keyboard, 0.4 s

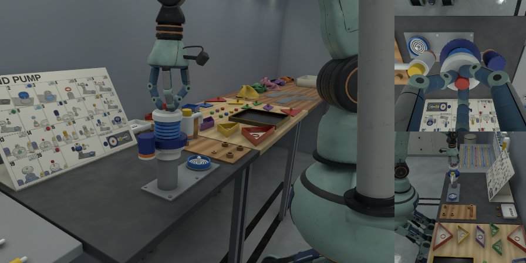R -64 153 654, -1 100 0, -89 -1 -46, 14, tips 0 -13 145, 16 -3 144, -11 13 145. Base. Camera 376, 1 31 95, 100 -4 0

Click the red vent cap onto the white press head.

> z6 thumb 0 -9 3 index 12 3 4 middle -10 8 3
